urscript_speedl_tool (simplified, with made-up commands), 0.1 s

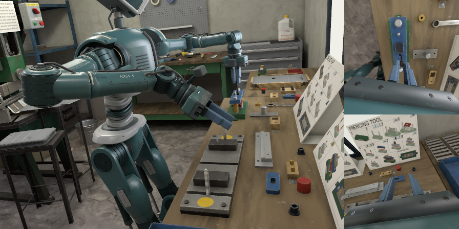R 117 279 753, 77 59 -23, -29 1 -96, 38. L 280 329 1443, 2 100 0, 84 -1 -54, 12. Base. Camera 502, -4 31 95, 99 12 0

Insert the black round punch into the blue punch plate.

right: speedl(in_tool([0.000, 0.000, 0.000, 0.00, 0.00, 0.00]), a=5)
right: rq_move(167)
left: speedl(in_tool([0.007, -0.008, 0.005, 0.00, 0.00, 0.00]), a=5)
left: rq_move(255)
set_base([0.000, 0.000, 0.00])
